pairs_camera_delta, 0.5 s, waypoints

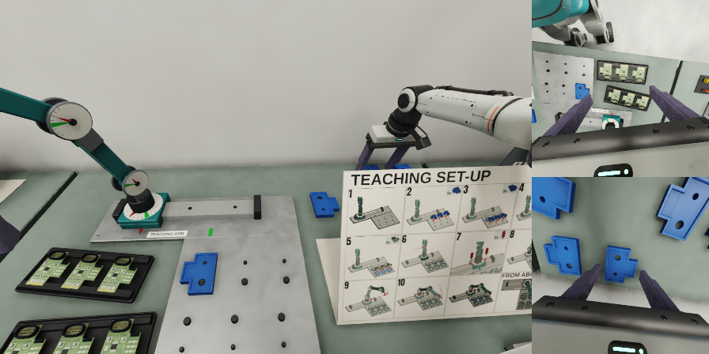R 354 -29 750, -1 60 80, -100 6 -6, 88. L -335 76 219, 0 75 66, -95 20 -23, 128. Base. Head -18 41. Camera 510, 0 -75 -66

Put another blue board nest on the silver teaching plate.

R: position x=+0 y=+14 z=+12 | L: position x=+0 y=+0 z=+0 rotation rx=-0.1 ry=+0.0 rz=+0.0 | base forward=+0 left=+0 turn_left=+0.0 | head pan=-1.0 tilt=-0.5
